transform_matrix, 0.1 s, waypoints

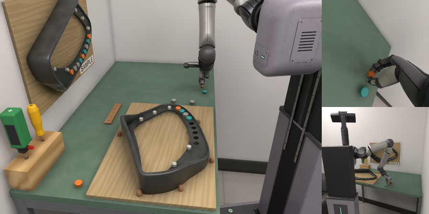R 171 -413 33, 0 0 -100, -28 -96 0, 15, tips 12 24 105, 20 51 105, 5 52 105, -8 34 49. Base. Camera 516 745 583, -11 -86 -49, -99 14 -1
matrix: 0.959 -0.284 0.002 0.171 -0.284 -0.959 0.001 -0.413 0.002 -0.001 -1.000 0.033; gripper: 0.015; thumb: 0.012 0.024 0.105; index: 0.020 0.051 0.105; middle: 0.005 0.052 0.105; ring: -0.008 0.034 0.049
base: 0.000 0.000 0.000

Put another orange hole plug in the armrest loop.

matrix: 0.998 0.062 0.001 0.207 0.062 -0.998 0.003 -0.391 0.001 -0.003 -1.000 0.037; gripper: 0.000; thumb: 0.013 0.034 0.102; index: 0.019 0.047 0.103; middle: 0.005 0.047 0.103; ring: -0.008 0.035 0.048
